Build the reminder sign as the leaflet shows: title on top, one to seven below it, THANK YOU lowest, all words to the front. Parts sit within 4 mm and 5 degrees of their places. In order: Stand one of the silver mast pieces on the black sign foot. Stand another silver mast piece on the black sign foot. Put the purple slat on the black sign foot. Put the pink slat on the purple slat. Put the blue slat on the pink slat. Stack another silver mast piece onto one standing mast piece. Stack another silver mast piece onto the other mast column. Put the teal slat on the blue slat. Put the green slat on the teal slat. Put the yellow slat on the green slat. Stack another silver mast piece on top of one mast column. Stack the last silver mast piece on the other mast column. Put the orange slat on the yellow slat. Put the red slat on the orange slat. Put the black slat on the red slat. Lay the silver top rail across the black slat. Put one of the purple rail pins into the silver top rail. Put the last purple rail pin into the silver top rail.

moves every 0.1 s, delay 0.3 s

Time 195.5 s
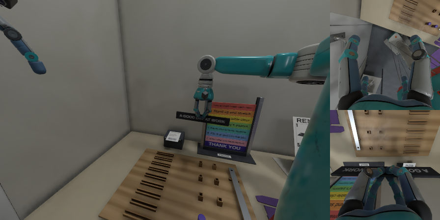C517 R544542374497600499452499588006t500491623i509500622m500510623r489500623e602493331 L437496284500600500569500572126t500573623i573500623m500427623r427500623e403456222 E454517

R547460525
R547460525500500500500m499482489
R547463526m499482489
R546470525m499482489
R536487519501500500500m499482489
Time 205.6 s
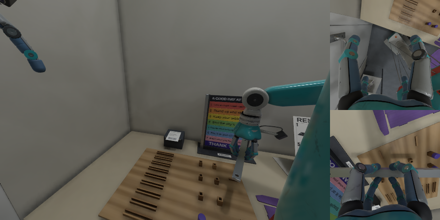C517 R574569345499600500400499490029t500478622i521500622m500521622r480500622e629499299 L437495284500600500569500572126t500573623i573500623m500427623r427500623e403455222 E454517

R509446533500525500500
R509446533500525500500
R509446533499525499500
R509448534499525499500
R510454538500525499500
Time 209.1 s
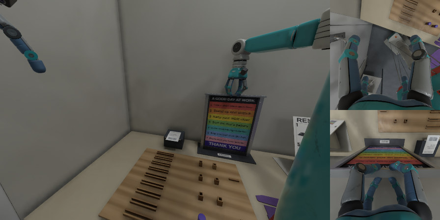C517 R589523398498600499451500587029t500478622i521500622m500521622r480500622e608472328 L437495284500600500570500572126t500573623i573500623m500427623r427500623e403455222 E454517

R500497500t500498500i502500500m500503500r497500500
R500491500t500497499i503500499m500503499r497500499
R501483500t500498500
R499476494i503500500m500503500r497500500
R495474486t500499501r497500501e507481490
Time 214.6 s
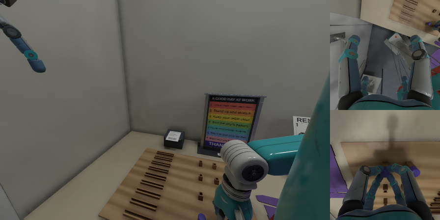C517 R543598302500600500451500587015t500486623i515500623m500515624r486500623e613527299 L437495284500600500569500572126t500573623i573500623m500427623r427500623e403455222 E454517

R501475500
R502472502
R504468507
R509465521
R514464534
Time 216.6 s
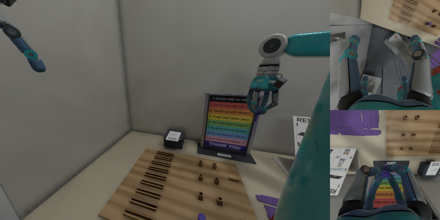C517 R590530357500600500452500588015t500486623i515500623m500514624r486500623e633484297 L437495284500600500570500572126t500573623i573500623m500427623r427500623e403455222 E454517

R535465539500500500500e484475525
R534467538e480473527
R532472537
R525487528
R516503518
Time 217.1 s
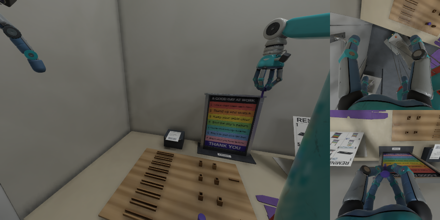C517 R609511378499600499452500588015t500486623i515500623m500514624r486500623e627474308 L437495284500600501570500572126t500573623i573500623m500427623r427500623e403455222 E454517

R509511508
R504510502
R501505500
hold
R500500500
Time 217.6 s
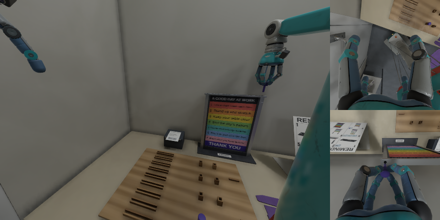C517 R618509389500600499452501588015t500486623i515500623m500514624r486500623e618465317 L437495284500600500569500572126t500573623i573500623m500427623r427500623e403455222 E454517

hold
hold
hold
R500501499
R500505499
R500506499
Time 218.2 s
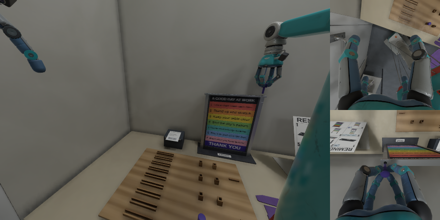C517 R618510389500600500452501588015t500486623i515500623m500514624r486500623e618466317 L437495284500600500569500572126t500573623i573500623m500427623r427500623e403455222 E454517

R500505499
R500504499
R501503500
R501501500
hold
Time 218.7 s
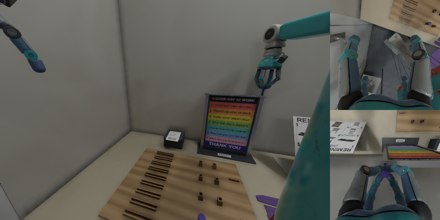C517 R618512389500600500452500588015t500486623i515500623m500514624r486500623e618467317 L437495284500600500570500572126t500573623i573500623m500427623r427500623e403455222 E454517

hold
R500503499
R500507500
R500510500
R500511499
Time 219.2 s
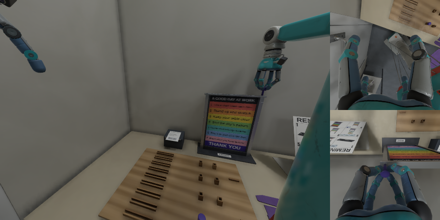C517 R618514389500600500452500588015t500486623i515500623m500514624r486500623e618467317 L437495284500600500569500572126t500573623i573500623m500427623r427500623e403455222 E454517

R500510499
R501507500e500499499
hold
R501501499
hold
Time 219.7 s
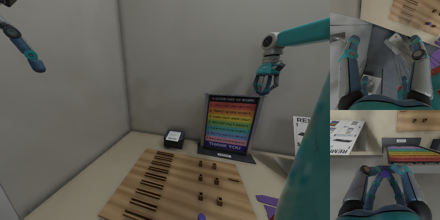C517 R618519389500600500452500588015t500486623i515500623m500514624r486500623e619469317 L437495284500600500569500572126t500573623i573500623m500427623r427500623e403455222 E454517

hold
R501499499t500507497i489500495m501489495r510500495
R501498499t500500501i499500500m500499500r501500500
R501497500t500499500i501500500m500501500r499500500
R500495500t500498500i502500500m500503500r497500500
R500488500t500497499i503500499m500503499r496500499
R499479498t500492499i508500499m500509499r492500499
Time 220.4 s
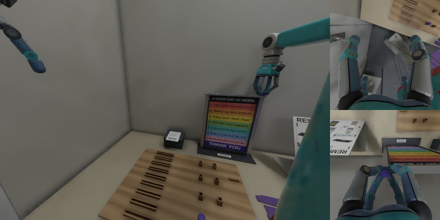C517 R618520389500600500452500588017t500485624i515500624m500515624r485500623e619469317 L437495284500600500569500572126t500573623i573500623m500427623r427500623e403455222 E454517

R492474491t500488499i512500499m500512499r488500500
R482475483t500490500i510500500
R471491472
R461509463
R458524460500500500500e518519477
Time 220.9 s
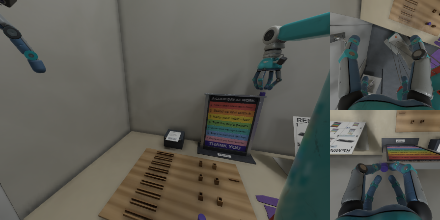C517 R616512388500600500452500588032t500477623i522500623m500522623r478500622e620467316 L437495284500600500569500572126t500573623i573500623m500427623r427500623e403455222 E454517

R458532461e514515480
R459535462
R459536462
R459537463e502520495
R459536464e500522498
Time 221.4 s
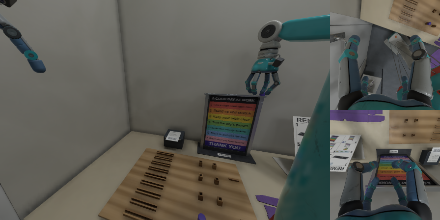C517 R597518370501600500452500588044t500471623i528500623m500529623r471500623e628476305 L437495284500600500569500572126t500573623i573500623m500427623r427500623e403455222 E454517

R458535466e496513505
R456535468
R453535472500500500500
R451534477
R455532481e473502535 Le500499500
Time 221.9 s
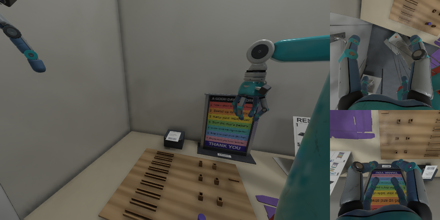C517 R574538351500600500452500588044t500471623i529500623m500529623r471500623e629484303 L437495284500600501570500572126t500573623i573500623m500427623r427500623e403455222 E454517

R460529485e475520528
R461529483e476544519
R460533476e472559512
R460535468e470561506
R465536461e471557498
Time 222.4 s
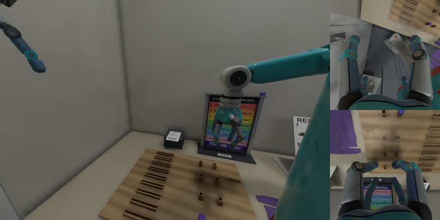C517 R550557339501600500452500588044t500471623i529500623m500529623r471500623e618486319 L437495284500600501569500572126t500573623i573500623m500427623r427500623e403455222 E454517

R473536456
R482535452
R489532456
R495528469
R498522484
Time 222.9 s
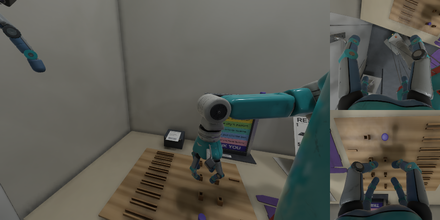C517 R531576321500600500452500588044t500471623i529500623m500529623r471500623e603517320 L437495284500600500569500572126t500573623i573500623m500427623r427500623e403455222 E454517

R499515493
R500509498
hold
R501500500
hold
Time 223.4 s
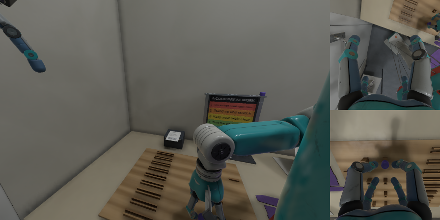C517 R527590307500600500452500588044t500471623i529500623m500529623r471500623e599529313 L437495284500600500569500572126t500573623i573500623m500427623r427500623e403455222 E454517

hold
hold
R501508500t500505500i495500500m500496500r505500500
R501516500
R500516499t500505500m500496500
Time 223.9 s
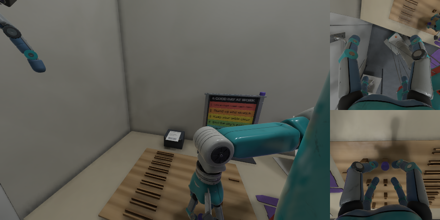C517 R527592307500600500452500588044t500471623i529500623m500529623r471500623e599529312 L437495284500600500570500572126t500573623i573500623m500427623r427500623e403455222 E454517

R500510499t500505500i495500500m500496500r505500500
R500504499t500505500i495500500m500496500r505500500
Rt500505500i495500500m500496500r505500500
R500499500t500505500i495500500m500496500r505500500
Rt500505500i495500500m500496500r505500500
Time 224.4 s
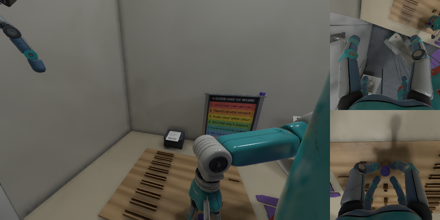C517 R527598307500600500452500588035t500477623i524500623m500525623r476500623e598531311 L437495284500600500569500572126t500573623i573500623m500427623r427500623e403455222 E454517

Rt500505500i495500500m500496500r505500500
Rt500505500i495500500m500496500r505500500
Rt500501500i499500500m500496500r505500500
R501499500t500500499m500495500r501500499
Rm500495500r500500499
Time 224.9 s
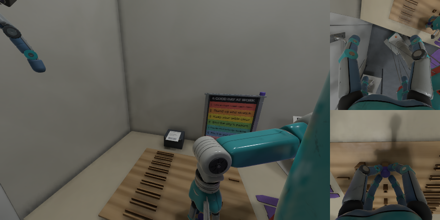C517 R527598307500600500452500588022t500484623i517500623m500520623r483500623e598531311 L437495284500600500569500572126t500573623i573500623m500427623r427500623e403455222 E454517

Rt500505498i494500497m500497498r506500497
Rt500510496i486500494m500490495r513500494
Rt500514493i481500490m500485491r519500490
Rt500511495i484500492m500487493r515500493
hold
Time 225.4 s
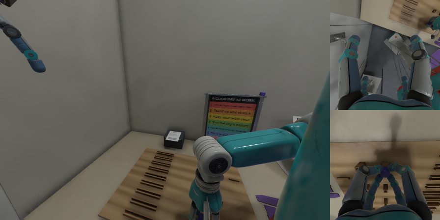C517 R527598307500600500452500588018t500485623i516500623m500516623r485500623e598531311 L437495284500600500569500572126t500573623i573500623m500427623r427500623e403455222 E454517

R500497500
R500489500
R500480500
R501476500
R501474501
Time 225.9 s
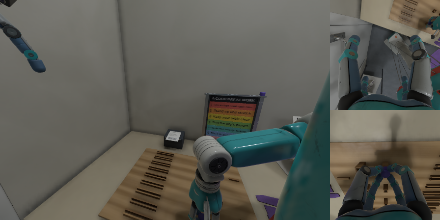C517 R527598307500600500452500588016t500486623i515500623m500515622r486500623e598531311 L437495284500600500569500572126t500573623i573500623m500427623r427500623e403455222 E454517

R501471503
R501467508
R501463523
R502460538
R507459546
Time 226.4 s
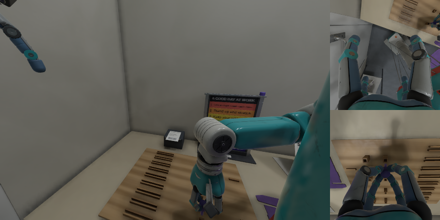C517 R527584308500600500452500588016t500486623i515500623m500515622r486500623e599527314 L437495284500600500569500572126t500573623i573500623m500427623r427500623e403455222 E454517

R512459548
R518460547
R521460546
R523460546
R523460547
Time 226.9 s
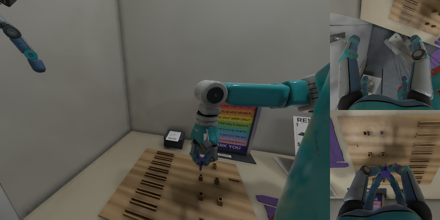C517 R531563330500600500452500588016t500486623i515500623m500515622r486500623e603511324 L437495284500600500569500572126t500573623i573500623m500427623r427500623e403455222 E454517

R521460548
R519461549
R517461549i485499493r514499493
R516460549
R516460550
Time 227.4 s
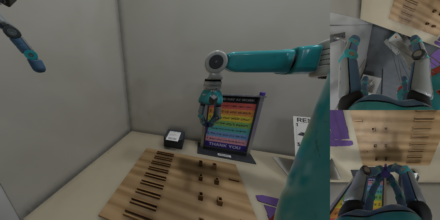C517 R543541356500600500452500588016t500486623i515500623m500515622r486500623e609490326 L437495284500600500569500572126t500573623i573500623m500427623r427500623e403455222 E454517

R516461550500499500500t500511494i484499492m500487493r515499492
R515461549t500512494i483499491m500486492r516499492e478486517
R515461550t500513493i481499490m500484491r518499491e472486518 Le500499500
R515462550t500514492i480499488m500482490r520499489
R514467546i480499488r519499489
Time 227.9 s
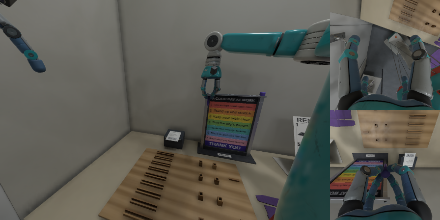C517 R551520383499600499452500587016t500486623i515500623m500515622r486500623e603480332 L437495284500600500570500572126t500573623i573500623m500427623r427500623e403455222 E454517

R511483535i480499488r519499489
R507500522i480499489r519499489e480493509
R504509511i480499489r519499489
R502508504i480499489r519499489
R501506500i480499489r519499489
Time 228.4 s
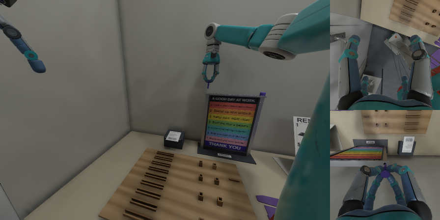C517 R559506405499600499452501588015t500486623i515500623m500515622r486500623e586475341 L437495284500600500569500572126t500573623i573500623m500427623r427500623e403455221 E454517

Ri480499489r519499489
Ri480499489r519499489
Ri480498489r519498489
Ri480498489r519498489
Ri480498489r519498489
R501499499i480498489r519498489
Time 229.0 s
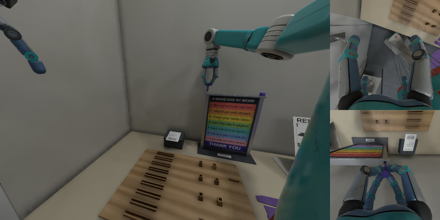C517 R559510407500600500452500588015t500486623i515500623m500515622r486500623e584475342 L437496284500600500569500572126t500573623i573500623m500427623r427500623e403455222 E454517

R501502498i480498489r519498489
R502505498i480498489r519498489
R502505498i480498489r519498489
R501505499i480498489r519498489
R500504499i480498489r519498489
R500504499i480498489r519498489
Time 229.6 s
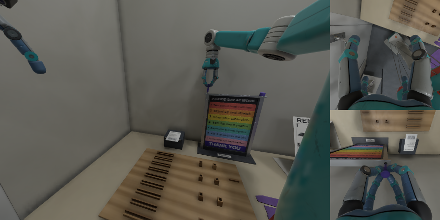C517 R560512407500600500452500588015t500486623i515500623m500515622r486500623e585476342 L437496284500600500570500572126t500573623i573500623m500427623r427500623e403455222 E454517

Ri480498489r519498489
Ri480498489r519498489
Ri480498489r519498489
Ri480498489r519498489
Ri480498489r519498489
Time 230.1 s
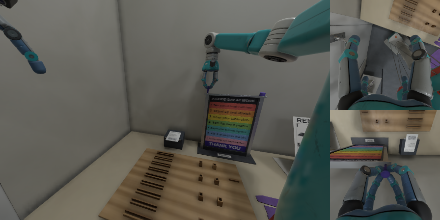C517 R559514407500600500452500588015t500486623i515500623m500515622r486500623e586477342 L437496284500600500570500572126t500573623i573500623m500427623r427500623e403455222 E454517

Ri480498489r519498489
R501499499i480498489r519498489
R500503499i480498489r519498489
R500506500i480498489r519498489
R500510500i480498489r519498489
R500511499i480498489r519498489
R500510499i480498489r519498489
R501507499i480498489r519498489
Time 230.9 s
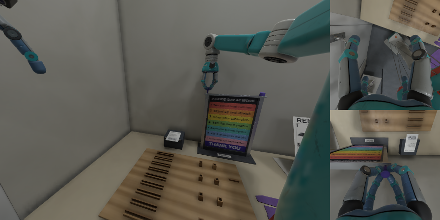C517 R559516407500600500452500588015t500486623i515500623m500515622r486500623e586478342 L437496284500600500569500572126t500573623i573500623m500427623r427500623e403455222 E454517

R501504499i480498489r519498489
Ri480498489r519498490
Ri480498489r519498490
Ri480498489r519498490
Rt500511494i484498491m500485492r516498492
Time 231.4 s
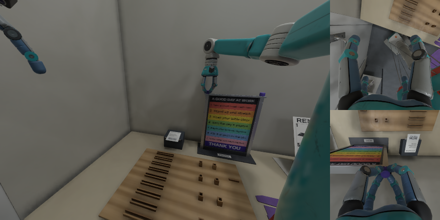C517 R559520407500600500452500588015t500486623i515500623m500515622r486500623e587480341 L437496284500600500569500572126t500573623i573500623m500427623r427500623e403455222 E454517

Rt500504498i493499497m500494497r506499497
R501500500t500499500i501500500m500501500r499500500
R501499500t500498500i502500500m500502500r498500500
R500498499t500497500i503500500m500503500r497500500
R500489499t500496500i504500500m500504500r496500500
R500478499t500488500i511500500m500511501r488500500
R499469495t500481500i518500500m500519501r481500500
R495466488i516500500m500516501r483500500
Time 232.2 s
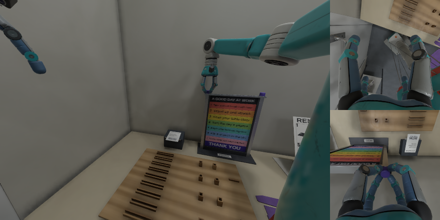C517 R559520407500600500452500588021t500483623i518500623m500518622r483500623e586480341 L437496284500600500569500572126t500573623i573500623m500427623r427500623e403455222 E454517

R487472474m500511500r488500500e515482493
R480481460e524482488
R477487451e525486486
R476489450t500499500e519486488
R479492458
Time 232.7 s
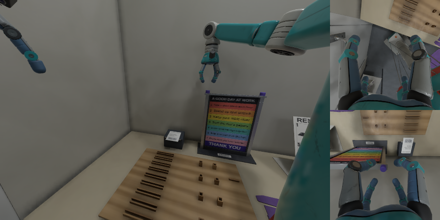C517 R555505399500600500452500588058t500464623i535500623m500536624r465500623e589473340 L437495284500600500569500572126t500573623i573500623m500427623r427500623e403455222 E454517

R483493467
R489494478499500500500
R494496486
R497498493
hold
